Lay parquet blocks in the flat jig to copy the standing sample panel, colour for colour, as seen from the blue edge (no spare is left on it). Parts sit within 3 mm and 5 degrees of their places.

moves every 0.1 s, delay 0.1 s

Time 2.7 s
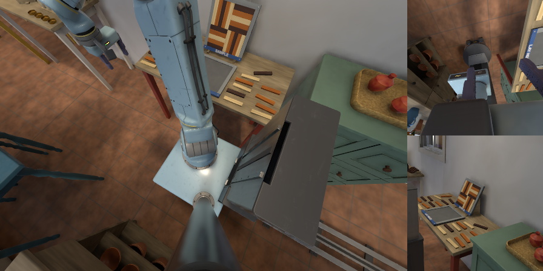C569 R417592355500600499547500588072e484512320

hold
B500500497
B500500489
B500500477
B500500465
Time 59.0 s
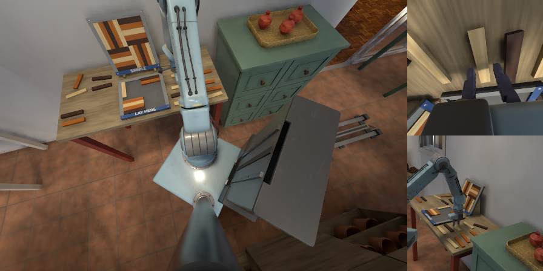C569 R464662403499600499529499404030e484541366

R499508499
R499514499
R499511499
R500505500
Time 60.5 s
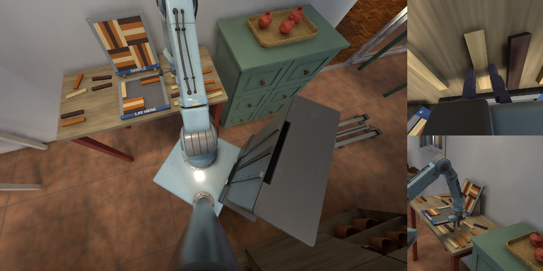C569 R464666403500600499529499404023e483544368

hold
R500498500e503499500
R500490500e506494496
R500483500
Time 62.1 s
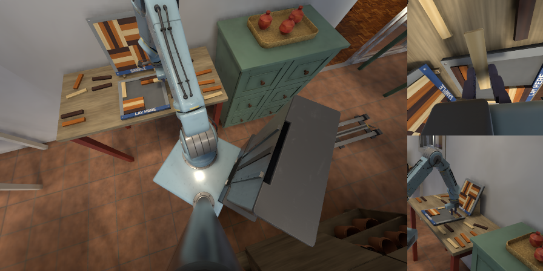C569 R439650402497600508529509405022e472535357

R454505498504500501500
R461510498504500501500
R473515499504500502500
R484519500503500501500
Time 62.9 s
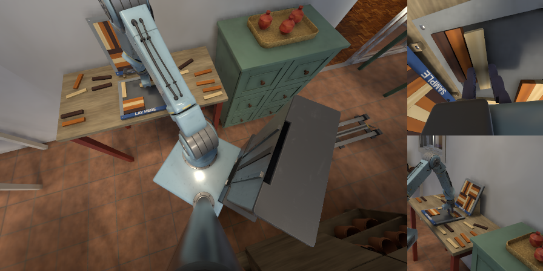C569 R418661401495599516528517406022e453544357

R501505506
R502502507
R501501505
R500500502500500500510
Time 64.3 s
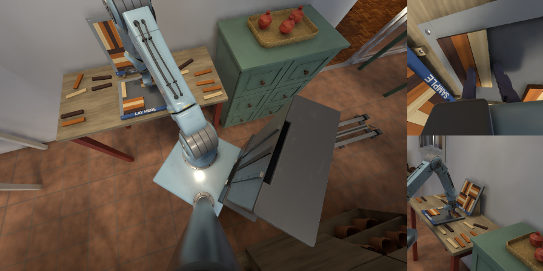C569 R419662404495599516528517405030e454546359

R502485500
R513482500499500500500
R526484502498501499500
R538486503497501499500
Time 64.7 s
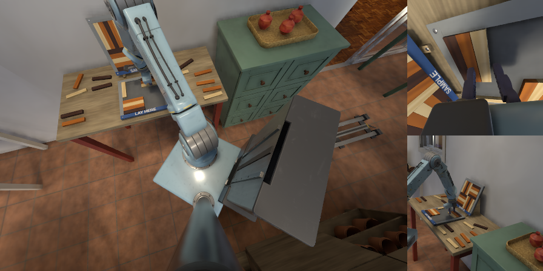C569 R421657404495599515528516405030e457543358

R546489503497501499500e536487504
R550493504497501500500e538489505
R551494504497501500500e537490504
R552496503497502499500e535492504
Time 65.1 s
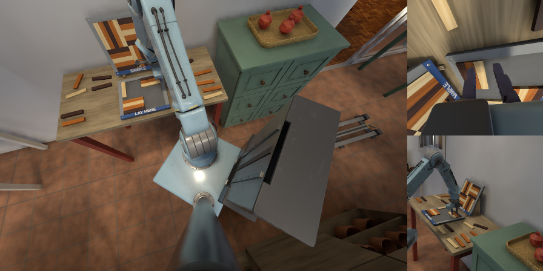C569 R439652406496599512527512404030e471537359

R551499503e533495503
R552500504498501499500
R552501504497501499500
R551503504497501499500
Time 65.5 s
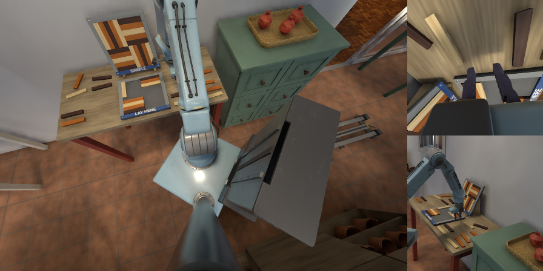C569 R461651407497600508525509404030e486535360

R552505503497501499500
R552506503497502499500
R551508503497502499500
R546511503497501499500e531509507
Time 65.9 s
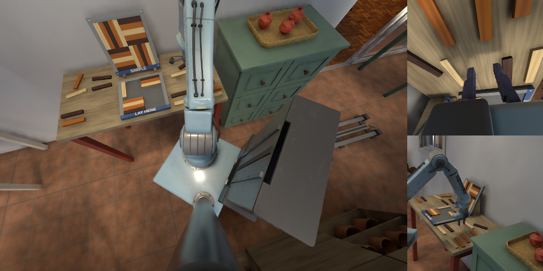C569 R484653409498600504523504403030e499535362

R542515502497501499500
R528518502
R516519501499501499500
R507513500
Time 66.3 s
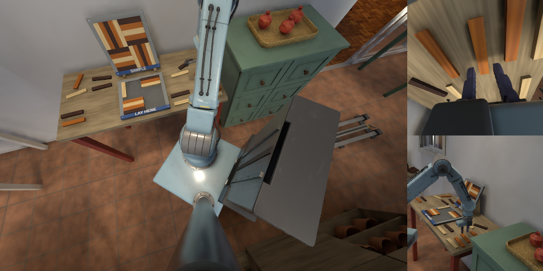C569 R501659410499600500522500402030e510540365

R502505500499500500500
R500500500
hold
R500501500
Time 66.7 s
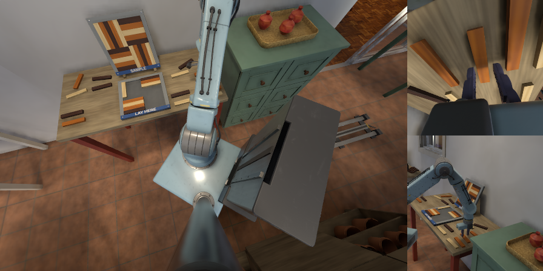C569 R503662410499600499522499402030e511543367

R500508500
R499514500
R499511500
R500504500
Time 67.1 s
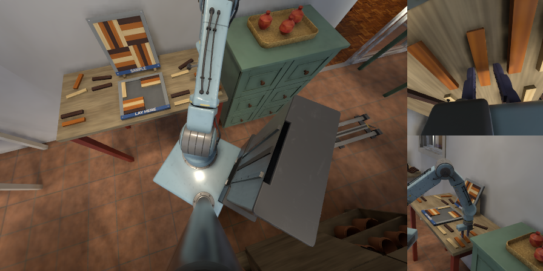C569 R502665410499600499522499402030e511545369

R500501499
hold
R500500500500500500470
hold
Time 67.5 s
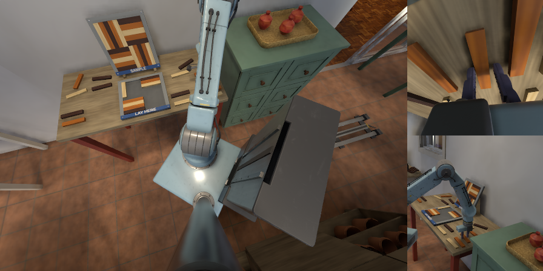C569 R502666410499600499522499402030e511545370

hold
hold
hold
hold
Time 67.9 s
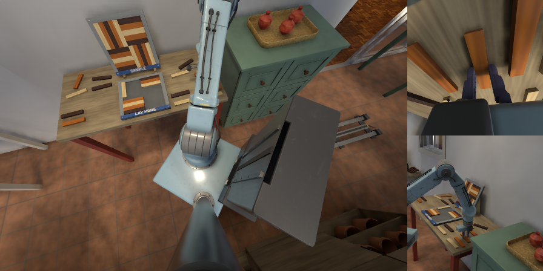C569 R502666410499600499522499402022e511545370

R500495500
R500486500
R500484500
R500491500
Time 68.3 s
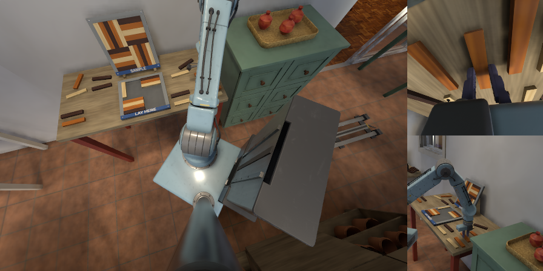C569 R502664410499600499522499402022e511544368

hold
hold
R488492498501499500500
R475484496502499500500
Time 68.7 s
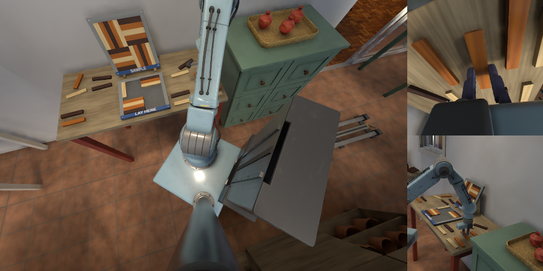C569 R502661410499600499522499402022e511542367

R463481494503499500500
R457484493502499501500e477487489
R452487491502499501500e475489490
R452489491502499501500
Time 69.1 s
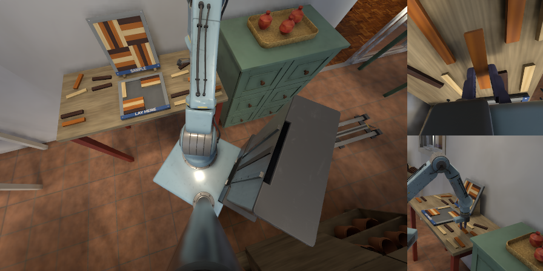C569 R488654408499600502523502403022e502536362

R450492491502499501500
R449494492502499501500
R448495492503499501500
R450496492503499501500
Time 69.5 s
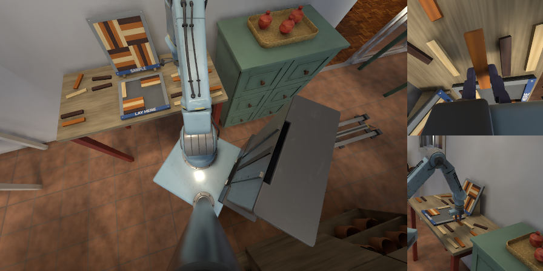C569 R467651404498600505524506403022e488533359

R450498491502499501500
R450500491502499500500e469503494
R448503491502499500500
R450505491503499501500
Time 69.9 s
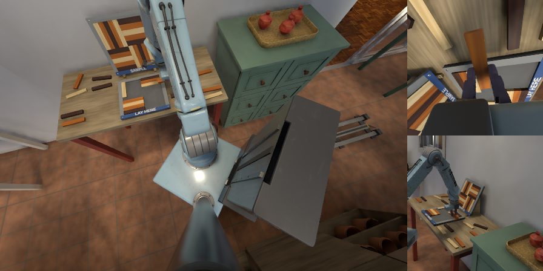C569 R445650400497600509526509404022e474533356

R453508491503498501500
R458509492
R469513495502499501500
R480517497
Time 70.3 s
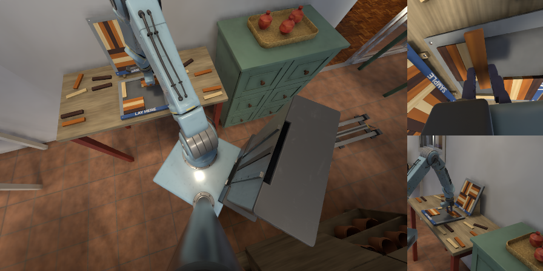C569 R425653396496599512527513405022e460537353

R491517500
R498515503501500500500
R502513503
R501510502
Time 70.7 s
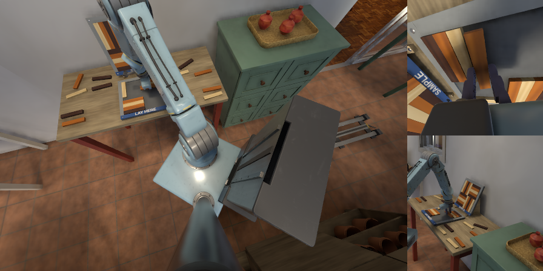C569 R420660396496599514527515405022e453542355

R502505504
R502501506
R502500505
R500500502500500500510
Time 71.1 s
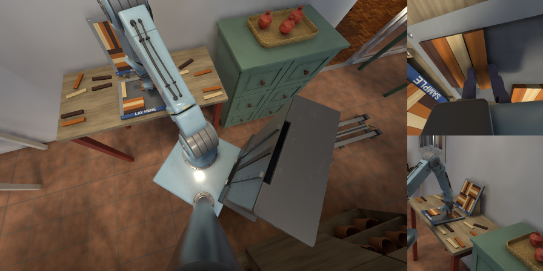C569 R420663398496599514528515405022e453544356

R500500501500500500508
hold
R500500500
hold
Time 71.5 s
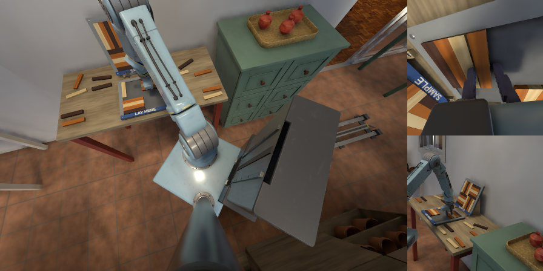C569 R420663398496599514528515405030e453545357

R500499501
R500497502
hold
hold
hold
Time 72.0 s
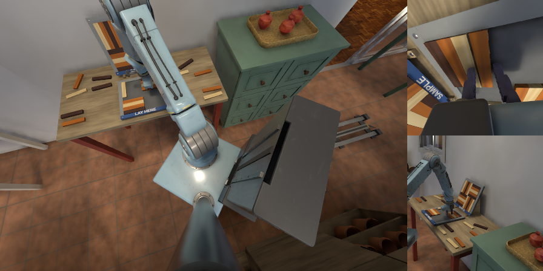C569 R420662399496599514528515405030e453544357

R500492500
R502485501
R513481505499499500500
R527483511498499499500e530489506
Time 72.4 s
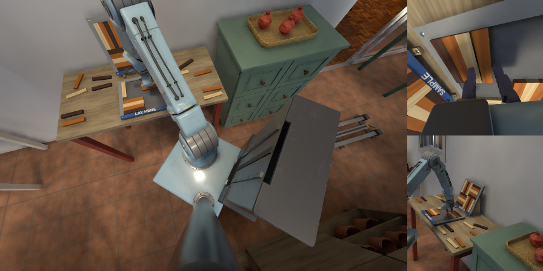C569 R421658399496599514528515405030e455542356

R539486517497499499500
R546489519497499499500
R551492521497499499500
R552495521498499499500
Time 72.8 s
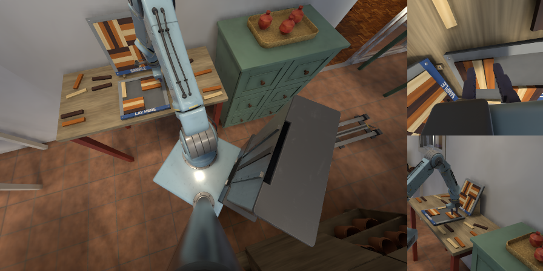C569 R439652406497599510530511405030e469538359

R551498521498499499500
R552499522497499499500
R551502521497499499500
R551504521497499499500e536509513
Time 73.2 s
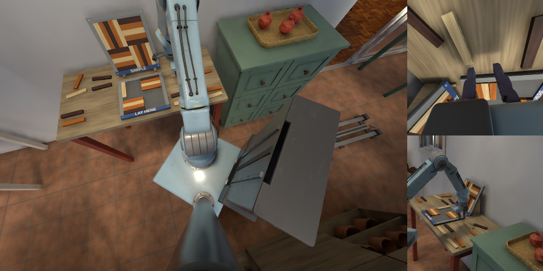C569 R461651416498600506531507405030e484538364

R550505521498499499500e536511513
R551508521498499499500e532514512
R548512519497499499500
R543515517
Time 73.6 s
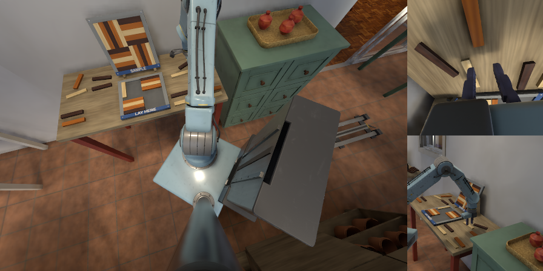C569 R483654425499600502533503406030e499543369

R531519513498500499500
R517521507498499499500
R507514503
R503505501500500500500
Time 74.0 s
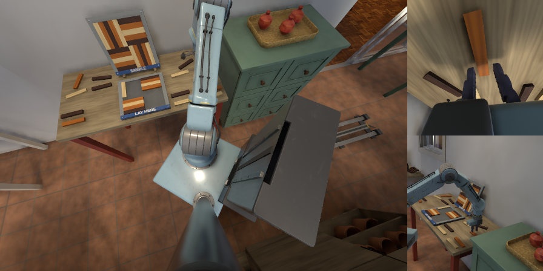C569 R494662430499600499534499406030e507551375

hold
hold
hold
R500507500
R499515500
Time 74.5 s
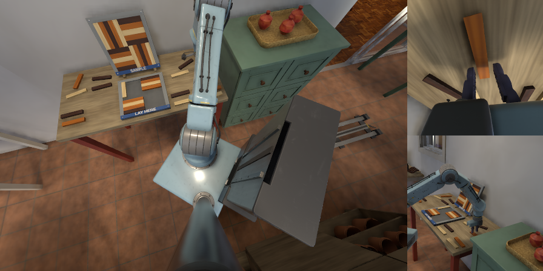C569 R494662430499600499534499406030e507552375

R499513499
R500505499
hold
hold
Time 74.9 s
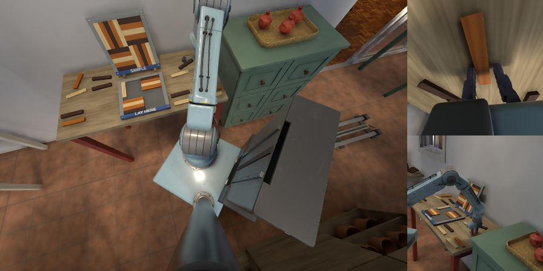C569 R494666430499600499534499406030e507555377

R500500500500500500470
hold
hold
hold
hold
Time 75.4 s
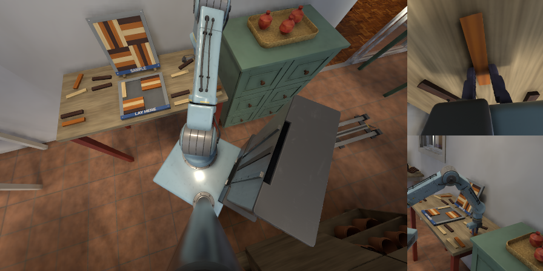C569 R494666430499600499534499406023e507555377

hold
R500495500
R500486500
R500484500
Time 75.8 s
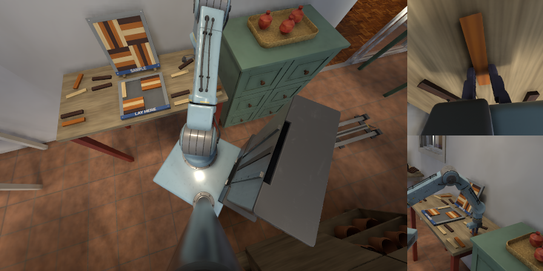C569 R494666430499600499534499406022e507554377

R500491500
hold
hold
hold
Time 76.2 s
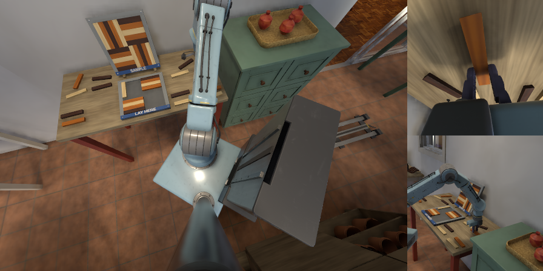C569 R494661430499600499534499406022e507552375

R487493495500492501500
R473485489500484502500e497488492
R461483484500481502500e492486491
R455485482499481502500e487487492
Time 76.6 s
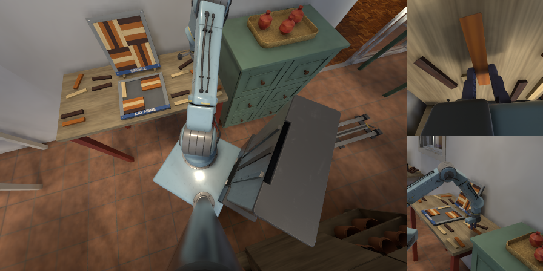C569 R487657427498600499548500412022e506549373

R450488480499481502500
R449490480500481503500
R449492480500481503500
R449493480500482503500
